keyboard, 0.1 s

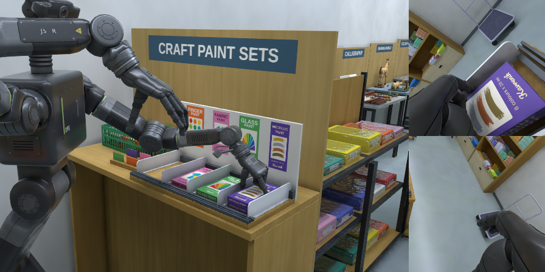R -103 209 836, 0 100 0, 100 0 -3, 96, tips 15 -12 123, 21 106 124, 4 106 125, -13 107 122, -28 104 102. L 190 554 1287, 12 99 12, -74 0 68, 66, tips 15 9 124, 15 -99 126, 6 -45 62, -10 -43 55, -23 -42 51. Base. Camera 613, 0 26 97, 100 -2 0

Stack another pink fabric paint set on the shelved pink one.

L> r2 x1
